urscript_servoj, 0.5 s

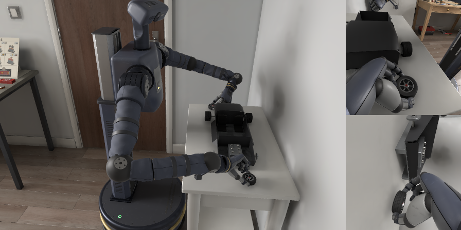R joints 1 60 -15 107 87 -31 -95, 537 -314 24, 76 -6 -64, 11 99 3, 32, tips 15 13 124, 14 77 125, 6 44 69, -10 40 61, -21 39 55. L joints 47 55 -58 78 119 -97 -52, 395 291 25, -66 -8 -75, -13 99 0, 32, tips 15 -14 124, 15 -78 125, 6 -43 69, -10 -40 61, -20 -39 55. Torso joints 569. Base. Camera 365 -1153 758, -13 86 -49, 99 15 0
servoj([0.0225, 1.0528, -0.2607, 1.8719, 1.5112, -0.5441, -1.6635]) # right
rq_move(169) # right
set_thumb([0.015, 0.013, 0.124]) # right
set_index([0.014, 0.077, 0.125]) # right
set_middle([0.006, 0.044, 0.069]) # right
set_ring([-0.010, 0.040, 0.061]) # right
set_little([-0.021, 0.039, 0.055]) # right
servoj([0.8235, 0.9663, -1.0142, 1.3592, 2.0819, -1.6965, -0.9000]) # left
rq_move(170) # left
set_thumb([0.015, -0.014, 0.124]) # left
set_index([0.015, -0.078, 0.125]) # left
set_middle([0.006, -0.043, 0.069]) # left
set_ring([-0.010, -0.040, 0.061]) # left
set_little([-0.020, -0.039, 0.055]) # left
set_torso([0.569])
set_base([0.000, 0.000, 0.0000])

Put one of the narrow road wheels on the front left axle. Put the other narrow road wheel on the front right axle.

servoj([0.3312, 1.0428, -0.3578, 1.7569, 1.5524, -0.9186, -1.1484]) # right
rq_move(208) # right
set_thumb([0.016, 0.036, 0.120]) # right
set_index([0.017, 0.055, 0.120]) # right
set_middle([0.006, 0.044, 0.063]) # right
set_ring([-0.010, 0.041, 0.057]) # right
set_little([-0.021, 0.040, 0.052]) # right
servoj([0.9020, 1.0736, -0.9337, 1.5757, 2.1362, -1.6931, -0.7596]) # left
rq_move(209) # left
set_thumb([0.016, -0.036, 0.121]) # left
set_index([0.017, -0.055, 0.120]) # left
set_middle([0.006, -0.043, 0.064]) # left
set_ring([-0.010, -0.041, 0.058]) # left
set_little([-0.021, -0.040, 0.052]) # left
set_base([0.000, 0.000, 0.0002])
